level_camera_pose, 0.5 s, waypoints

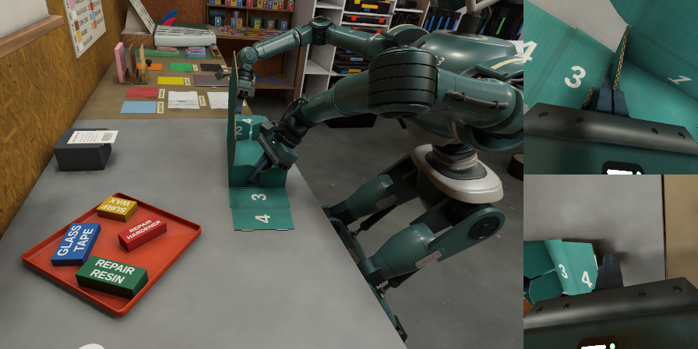R -49 428 1016, -9 88 -46, -21 44 88, 0. L 18 435 657, -54 84 -12, -40 -12 91, 2. Base. Camera 460, 5 54 84, 100 -9 0
R488607504491588454479544588000 L505609414446584488460488591002 B500500500

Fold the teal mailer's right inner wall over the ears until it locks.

R489601496491588454479543588001 L504611414444582487461488591000
